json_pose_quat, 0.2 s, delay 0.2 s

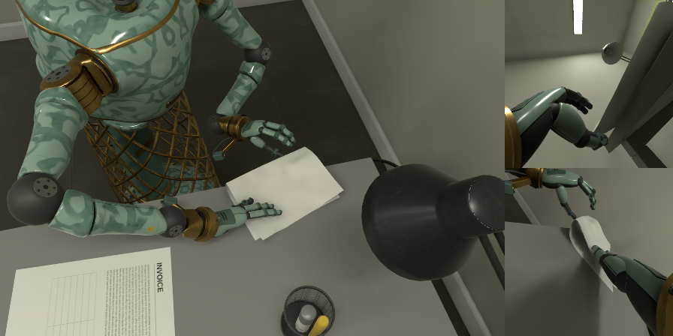R 400 -156 722, 19 11 -98, 55 81 20, 25, tips 47 87 62, 23 121 81, 4 129 85. L 384 56 765, 97 1 -26, -26 0 -97, 50, tips 13 -8 105, 18 -71 106, 4 -71 106. Camera 602 -443 1505, -29 47 -84, 85 53 0
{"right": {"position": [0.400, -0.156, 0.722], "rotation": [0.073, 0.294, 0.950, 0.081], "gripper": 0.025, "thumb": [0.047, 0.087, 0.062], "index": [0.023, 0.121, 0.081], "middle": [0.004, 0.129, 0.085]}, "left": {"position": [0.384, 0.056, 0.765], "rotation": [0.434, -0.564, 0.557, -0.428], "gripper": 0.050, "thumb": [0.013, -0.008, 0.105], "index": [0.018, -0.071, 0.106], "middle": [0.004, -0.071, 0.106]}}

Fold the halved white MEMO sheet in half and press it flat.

{"right": {"position": [0.399, -0.157, 0.719], "rotation": [0.069, 0.295, 0.951, 0.070], "gripper": 0.010, "thumb": [0.046, 0.087, 0.062], "index": [0.021, 0.117, 0.085], "middle": [0.006, 0.123, 0.092]}, "left": {"position": [0.404, 0.055, 0.764], "rotation": [0.448, -0.582, 0.539, -0.413], "gripper": 0.038, "thumb": [0.013, -0.014, 0.105], "index": [0.018, -0.064, 0.106], "middle": [0.004, -0.063, 0.106]}}
